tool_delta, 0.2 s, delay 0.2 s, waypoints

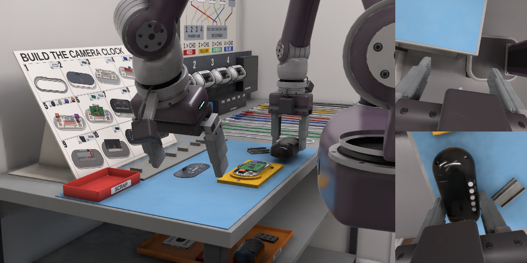R 221 273 1182, -1 100 0, -89 0 45, 55. L -14 189 709, 22 87 45, 89 1 -45, 94. Base. Camera 1089, 0 20 98, 100 0 0

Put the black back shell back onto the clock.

R520499493500500501492 L499500500500500500500 B500501500
